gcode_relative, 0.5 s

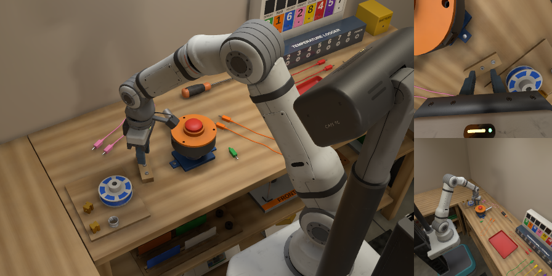R 535 217 914, 0 0 -100, -74 67 0, 31. Base. Camera -334 593 1920, 59 -39 -71, -53 -84 2

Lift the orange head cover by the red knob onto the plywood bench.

G91 G1 X-11.0 Y-56.2 Z84.1 A-0.3 B-0.5 C-25.9 S61.1
